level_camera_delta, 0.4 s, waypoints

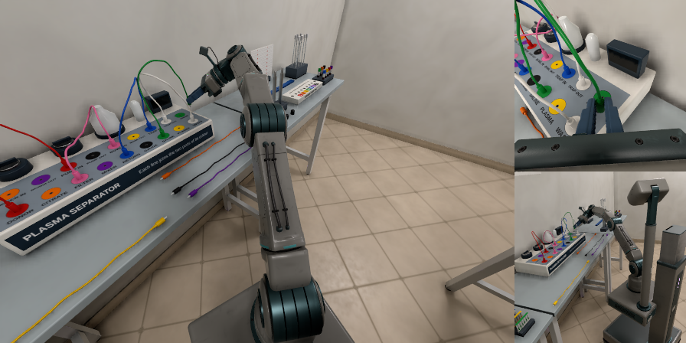R -246 307 714, -82 54 -17, -16 7 98, 12. Base. Camera 451, 0 69 73, 100 0 0

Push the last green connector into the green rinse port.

R457515492506493506488 B500500500
